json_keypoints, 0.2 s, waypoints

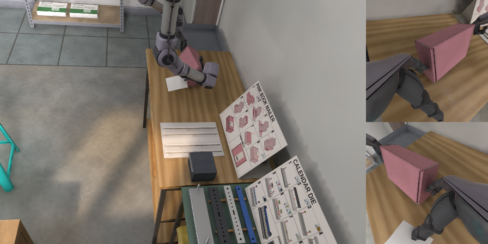R 252 -84 905, -59 41 -70, 80 41 -44, 96, tips 15 -7 123, 26 104 124, 5 106 125, -11 40 66, -27 38 59. L 245 217 906, -57 -44 -70, -82 37 44, 96, tips 15 12 123, 26 -104 125, 5 -106 125, -16 -107 122, -40 -101 104. Base. Camera -370 -1325 2039, 30 61 -73, 94 -30 14
{"right": {"points": [322.7, -132.9, 988.8, 205.5, -108.0, 930.5, 298.3, -60.4, 879.7], "thumb": [15.5, -7.1, 123.5], "index": [25.8, 104.1, 123.7], "middle": [5.0, 106.4, 125.3], "ring": [-11.3, 40.2, 65.9], "little": [-27.1, 37.8, 59.0]}, "left": {"points": [313.1, 269.0, 989.6, 197.1, 238.2, 931.6, 292.1, 195.3, 880.5], "thumb": [15.4, 11.9, 123.1], "index": [25.7, -103.7, 125.0], "middle": [5.0, -106.1, 125.3], "ring": [-16.1, -106.6, 121.9], "little": [-39.5, -101.1, 103.7]}, "base": [0.0, 0.0, 0.000]}

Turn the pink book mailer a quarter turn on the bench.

{"right": {"points": [332.1, -127.2, 988.9, 214.1, -103.4, 931.6, 305.8, -53.7, 880.9], "thumb": [15.2, -7.1, 123.5], "index": [25.8, 109.1, 122.7], "middle": [5.0, 105.9, 125.2], "ring": [-11.5, 39.7, 65.3], "little": [-27.4, 37.8, 59.1]}, "left": {"points": [322.5, 263.8, 989.8, 205.8, 234.2, 932.6, 299.8, 189.0, 881.8], "index": [26.6, -115.4, 119.4], "middle": [5.0, -106.5, 124.7], "ring": [-15.8, -106.2, 122.1], "little": [-40.0, -102.5, 103.3]}, "base": [0.1, 0.0, 0.000]}
